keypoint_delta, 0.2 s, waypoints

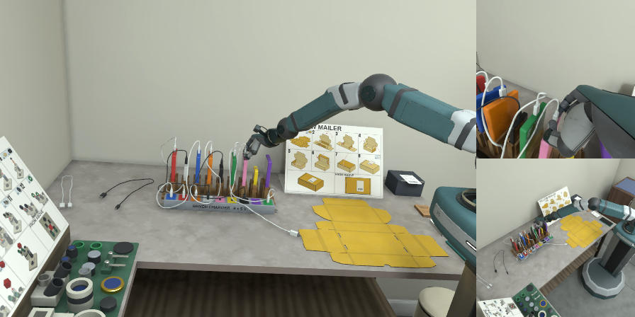R 75 538 1393, -51 86 1, -10 -8 99, 2, tips 20 34 106, 18 58 108, 7 45 63. Base. Camera 707, 4 37 93, 100 -10 0

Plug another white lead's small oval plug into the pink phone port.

R499500499499500505500501496t500504498i500497498m500500500 B500500500
